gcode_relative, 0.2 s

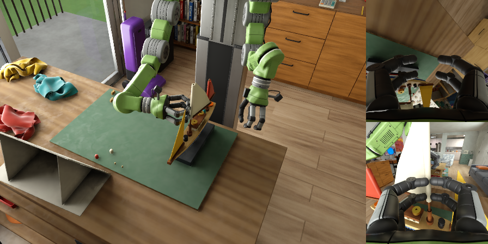R 510 111 232, -31 95 0, 95 31 4, 1, tips 19 -4 127, 18 13 130, -18 14 130, -18 -8 131. L 461 311 200, 43 0 -90, 78 50 37, 37, tips 19 27 131, 18 -26 131, -18 -26 131, -18 26 131. Base. Camera 1239 441 935, -65 -32 -69, -46 89 1

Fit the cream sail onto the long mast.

T1 G91 G1 X0.3 Y0.1 Z-17.4 A0.0 B0.0 C0.0 S0.0
T1 M100 (thumb) 0.9 -1.2 1.5
T1 M100 (middle) 0.0 0.4 1.3
T1 M100 (ring) 1.0 0.6 -0.5
T2 G91 G1 X0.0 Y0.0 Z0.0 A0.0 B0.0 C0.0 S36.5
